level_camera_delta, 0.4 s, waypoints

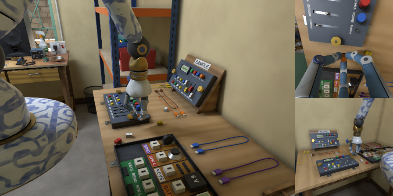R -26 366 612, 0 100 1, 100 0 -7, 11, tips 0 -14 146, 11 6 146, -13 7 146. Base. Camera 426, 1 43 90, 100 -1 0

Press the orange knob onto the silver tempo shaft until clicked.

R502483567500493500489t500512494i484492490m515491491 B500500500
